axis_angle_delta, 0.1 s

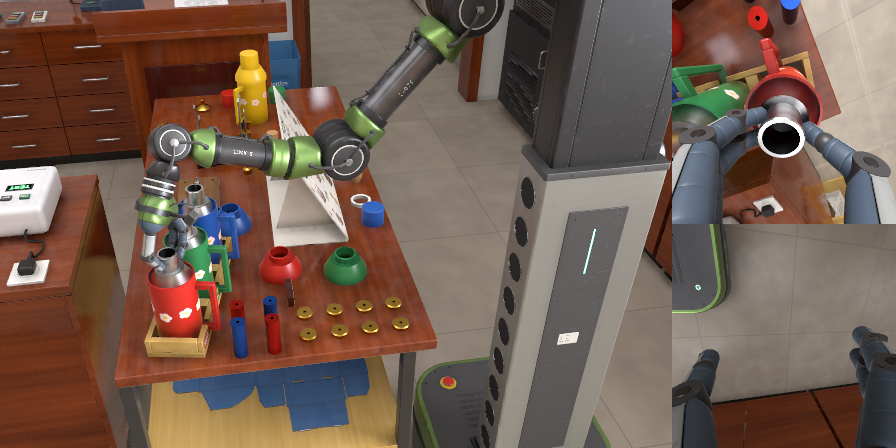R 392 -174 749, 21 3 -98, 97 14 21, 126, tips 0 -75 146, 12 74 147, -12 74 147. L -65 840 976, 3 -2 -100, -84 54 -3, 32, tips 0 24 144, 12 -24 146, -12 -25 146. Base. Camera -1186 669 1795, 82 -12 -57, -16 -99 -1

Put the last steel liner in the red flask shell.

right position: 0.0 0.0 0.0
left position: -0.1 0.0 -0.2; rotation: 0.98 0.17 0.05 0.1; gripper: 1.7; thumb: 0.0 -2.9 -1.2; index: 0.0 2.5 -1.0; middle: 0.0 2.5 -0.9
